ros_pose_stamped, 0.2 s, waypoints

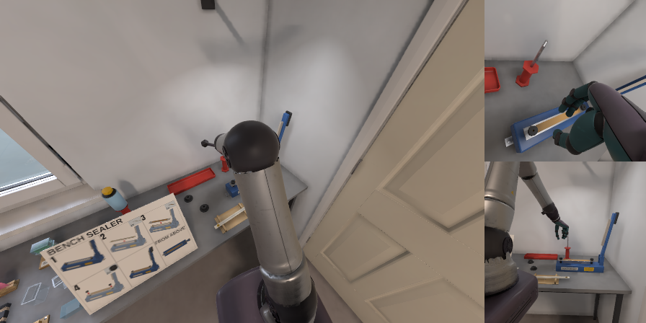R 636 -2 987, 0 0 -100, 84 -54 0, 29, tips 16 25 124, 23 68 125, 6 69 124, -10 40 65, -21 39 59. Base. Camera 23 129 1564, 71 -22 -67, -29 -96 0
pose: {position: {x: 0.6358, y: -0.0024, z: 0.9874}, orientation: {x: 0.877, y: 0.481, z: -0.001, w: 0.000}}
gripper: {position: 0.0285}
thumb: {thumb_x: 0.0156, thumb_y: 0.0253, thumb_z: 0.1237}
index: {index_x: 0.0234, index_y: 0.0684, index_z: 0.1247}
middle: {middle_x: 0.0060, middle_y: 0.0693, middle_z: 0.1241}
ring: {ring_x: -0.0101, ring_y: 0.0402, ring_z: 0.0650}
little: {little_x: -0.0212, little_y: 0.0394, little_z: 0.0589}
base: {forward: 0.0000, left: 0.0000, turn_left: 0.000}

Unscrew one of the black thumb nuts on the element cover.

pose: {position: {x: 0.6410, y: -0.0057, z: 0.9871}, orientation: {x: 0.881, y: 0.472, z: 0.001, w: 0.003}}
gripper: {position: 0.0354}
thumb: {thumb_x: 0.0153, thumb_y: 0.0215, thumb_z: 0.1242}
index: {index_x: 0.0237, index_y: 0.0719, index_z: 0.1258}
middle: {middle_x: 0.0060, middle_y: 0.0728, middle_z: 0.1255}
ring: {ring_x: -0.0097, ring_y: 0.0402, ring_z: 0.0663}
little: {little_x: -0.0208, little_y: 0.0393, little_z: 0.0589}
base: {forward: -0.0001, left: 0.0000, turn_left: 0.000}
